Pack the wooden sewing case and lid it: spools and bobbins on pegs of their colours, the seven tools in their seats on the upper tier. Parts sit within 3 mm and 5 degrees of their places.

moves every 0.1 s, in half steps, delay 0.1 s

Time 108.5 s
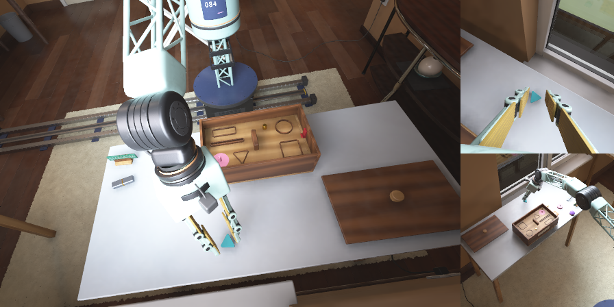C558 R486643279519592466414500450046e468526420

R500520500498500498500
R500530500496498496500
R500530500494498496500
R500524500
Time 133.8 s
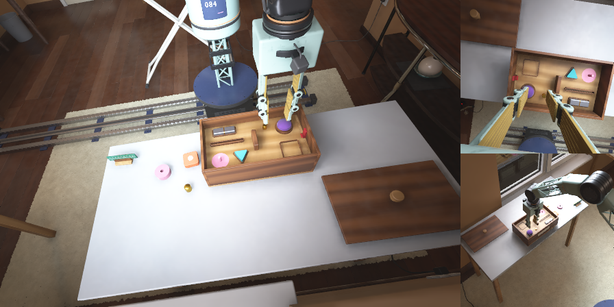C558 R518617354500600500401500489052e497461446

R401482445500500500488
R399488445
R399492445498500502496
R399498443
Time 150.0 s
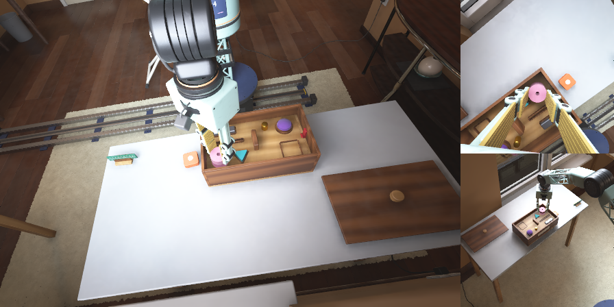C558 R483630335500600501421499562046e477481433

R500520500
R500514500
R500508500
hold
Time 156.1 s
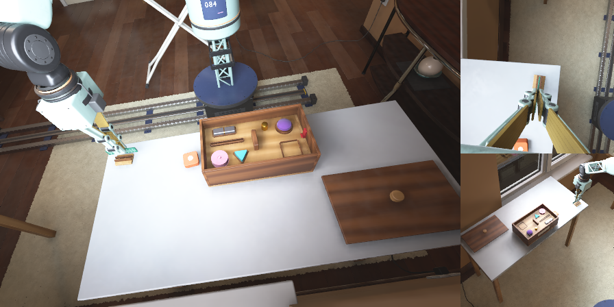C558 R405635350500600499494501600003e430475439

R610454501
R612460500502498498500
R614464500502498498500
R614466500502496498500
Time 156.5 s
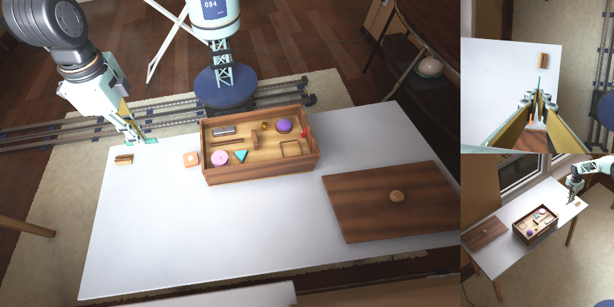C558 R428626350499600499493501600003e445466441

R614470500
R616476500502498498500
R618478500502498498500
R618484500
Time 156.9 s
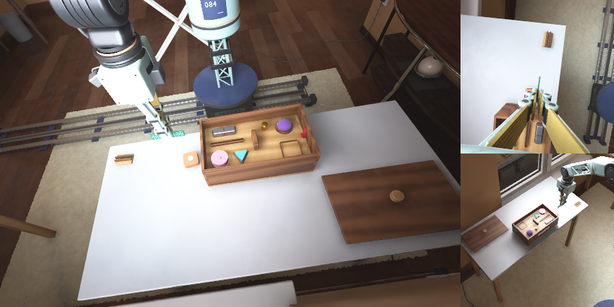C558 R454619350499600500491500600003e460462442

R618492500500498498500
R616500500500496496500
R612510500
R592526501
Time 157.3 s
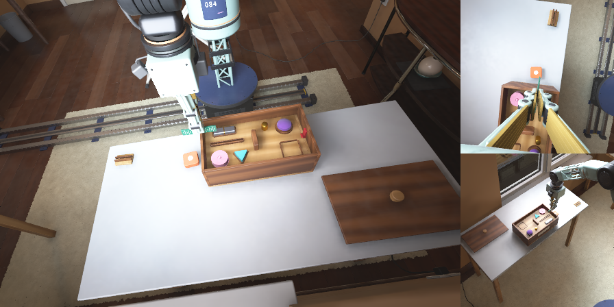C558 R475618350499600500489500599003e474462442

R570540501
R538544500
R514538499
R500524500
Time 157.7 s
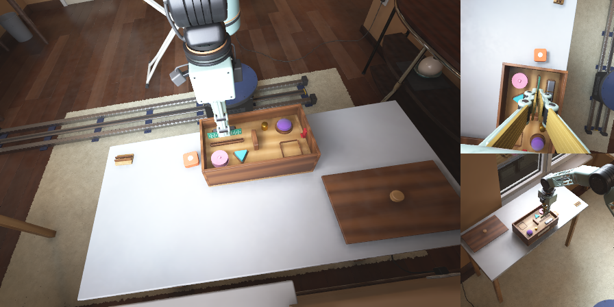C558 R488626350499600501489499599003e480467440

R498516500
R498508500
hold
hold
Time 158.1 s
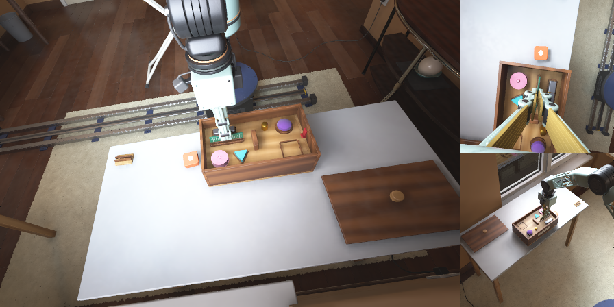C558 R488629350501600500489500599003e479468439

hold
R500504500
R500508500
R500512500
R500512500
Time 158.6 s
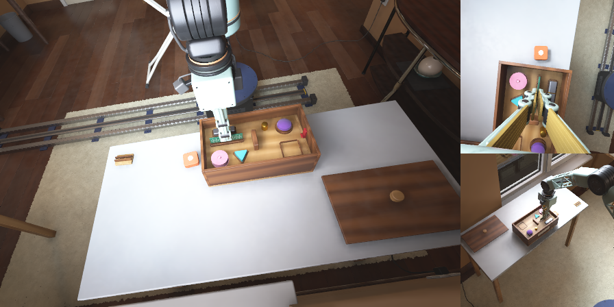C558 R488630350500600500489500599003e479469439

R500514498
R500514500
R500510500
R500506500
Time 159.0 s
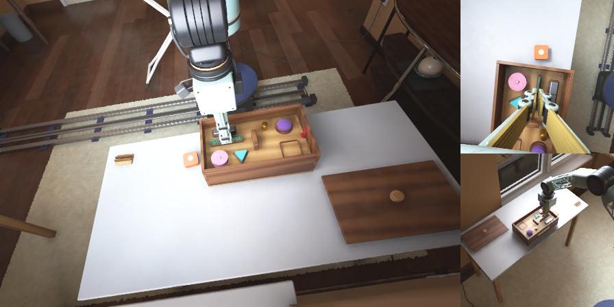C558 R488633350500600500489500599003e479470438

hold
hold
hold
R500502500500500500510
R500502500500500500507
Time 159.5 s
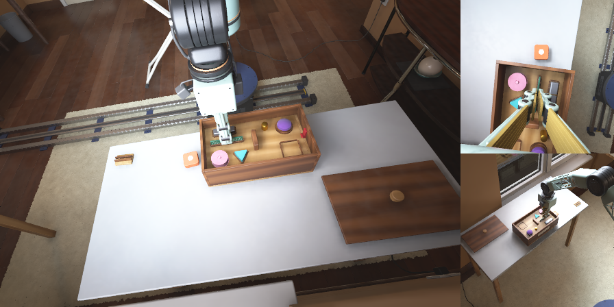C558 R488633350500600500489500599003e479471438

hold
hold
hold
hold
hold
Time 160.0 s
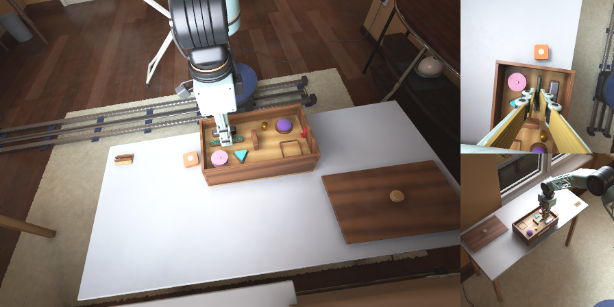C558 R488633350500600500489500599013e479471438

hold
R500488500
R498474500
R486456499
R468448496500498500531
R437448491500494500500
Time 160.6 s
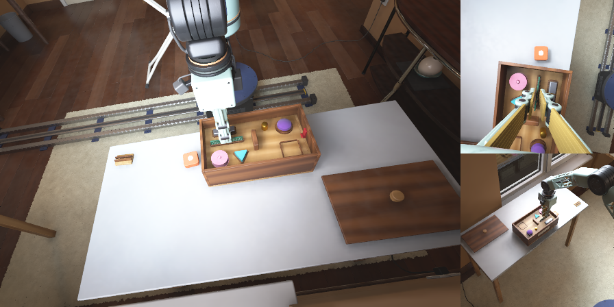C558 R486627350500600500489500599013e478466440

R411458488502490500540
R397480485502486500540
R397506483500486500540
R413542488500490500528
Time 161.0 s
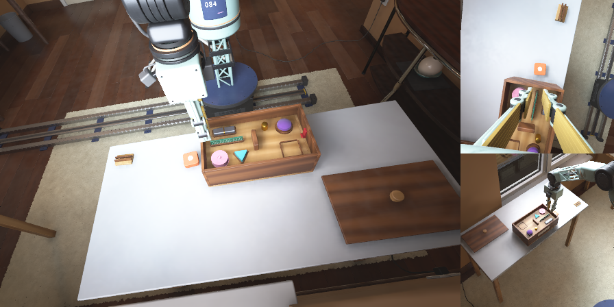C558 R468620347501600500481500598043e465465440

R433566491500494502500
R460578494
R482576497
R494562500498500502500
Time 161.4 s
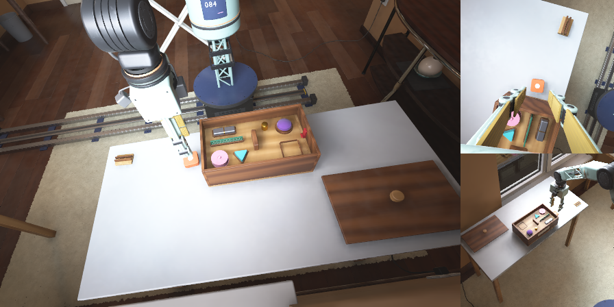C558 R456635345501600501477499597064e459475435

R500544500
R502524500
R502512500
R500506500
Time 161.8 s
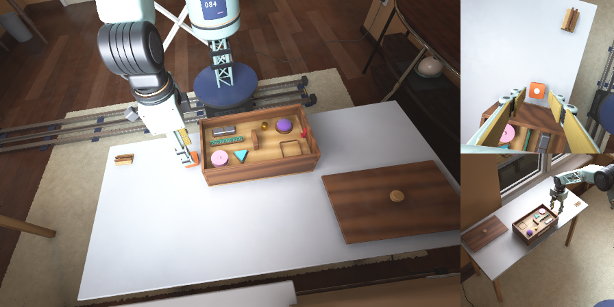C558 R456641345500600500477500597064e460479433

hold
hold
hold
R500510500
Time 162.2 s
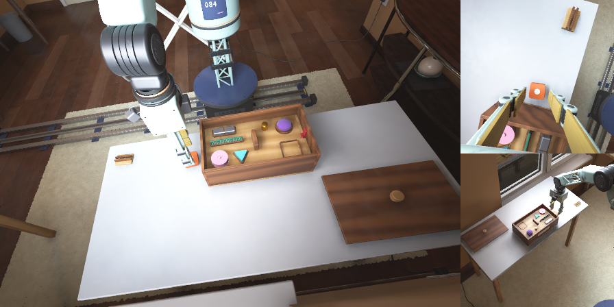C558 R456642345500600500477500597064e460479433

R500524500
R500536500
R500538500500502500500
R500528498
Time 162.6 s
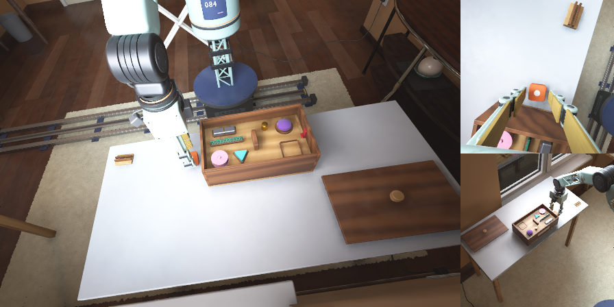C558 R456648345500600501477499597064e459483431

R500516498498500500479
hold
R500504500
R500502500
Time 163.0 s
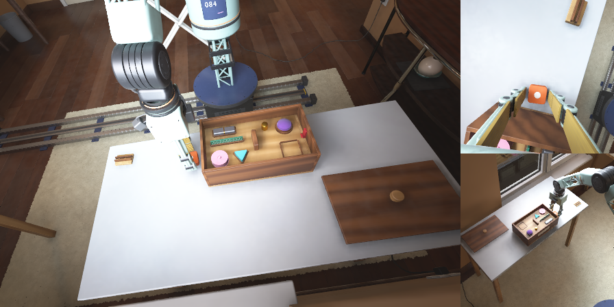C558 R456650345500600500477500597049e459484431

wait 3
R500500500500500500491
hold
hold
R500490500
R500474500
R500446500
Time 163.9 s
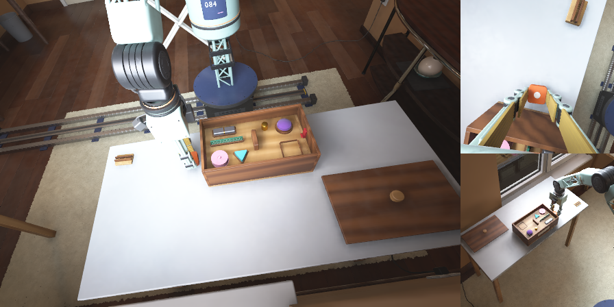C558 R456649345500600500477500597049e459483431

R500424500
R502404502
R508394500
R526394499504502500500
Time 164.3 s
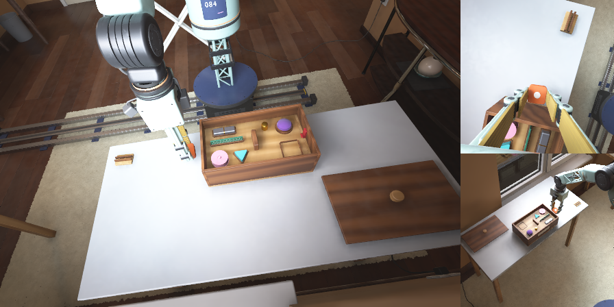C558 R456633345500600499477501597049e460470437

R550402496
R576424494
R596444495502502500500
R608468495502504500500
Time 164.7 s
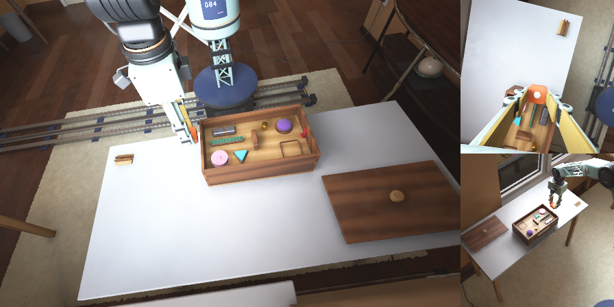C558 R470613345500600500479500598049e468462442

R612482494500506500500
R614494492500506500500
R614502494500506498500
R614510492500504498500
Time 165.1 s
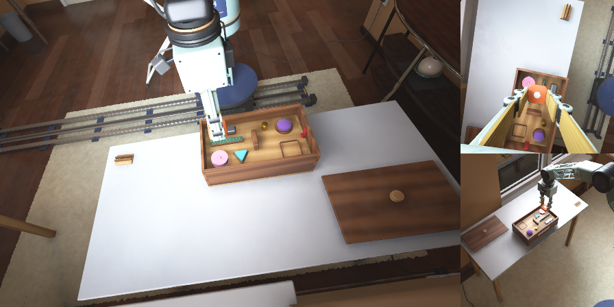C558 R490611343499600500483500598049e483463442

R612516494500504498500
R612522492498504498500
R610530495498504498500
R606536495498504496500
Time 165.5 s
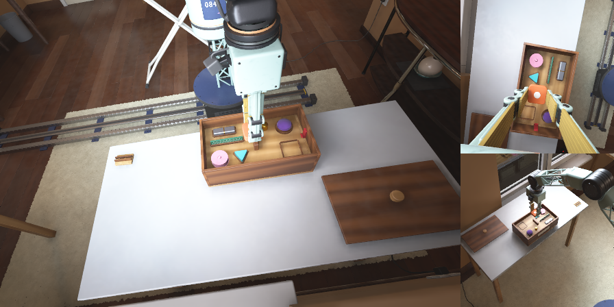C558 R513615342499600501486499599049e496470440

R602540495500504496500
R584546496
R564550495498502498500
R534544498
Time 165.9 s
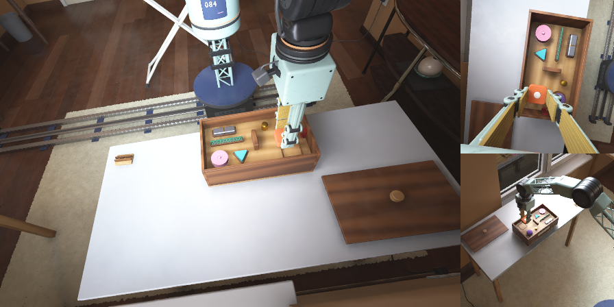C558 R533623341499600502488498599049e507480438

R512536499
R500524500
R498512500
R500504500
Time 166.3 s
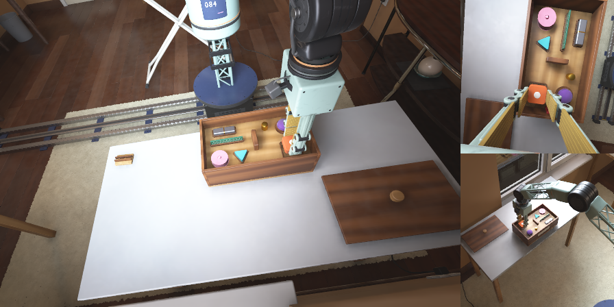C558 R535630341500600500489500599049e508483437

R500502500
hold
hold
R500504500
R500510500
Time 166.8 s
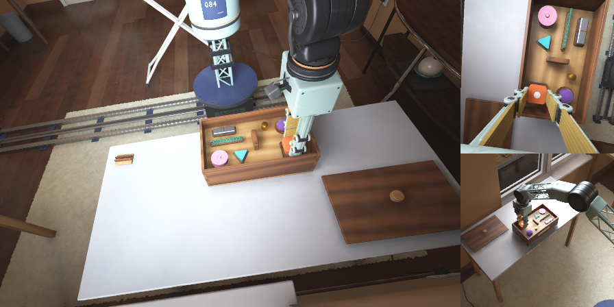C558 R536630341500600500489500599049e508483437

R498516500
R498520500
R500518498
R500512496
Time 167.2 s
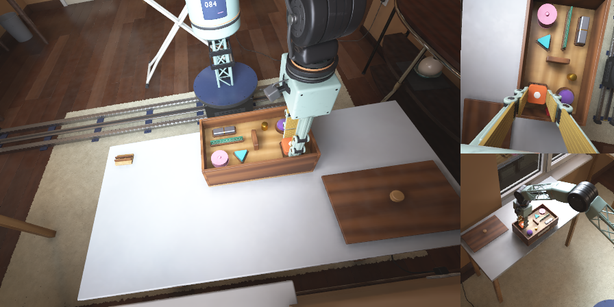C558 R535632342500600500488500599049e508484437

R500512496
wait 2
R500502496
R500490496500498500500
R500472496500490500500
R500458496500482500500
